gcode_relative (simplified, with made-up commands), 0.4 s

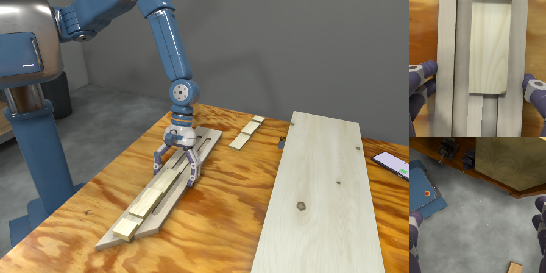R 514 -397 211, 24 33 -92, 88 -47 6, 126, tips 0 -75 146, 12 74 147, -12 74 147. L 619 297 21, 24 -29 -92, -83 -56 -4, 94, tips 0 58 146, 12 -53 147, -12 -52 147. Camera 1152 16 532, -69 49 -53, 56 83 4

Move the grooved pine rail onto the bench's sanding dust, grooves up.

T2 G91 G1 X-0.3 Y0.5 Z-1.1 A0.0 B0.0 C0.0 S79.3
T2 M100 (thumb) 0.0 14.5 1.9
T2 M100 (index) 0.0 -11.2 1.1
T2 M100 (middle) 0.0 -12.1 1.2
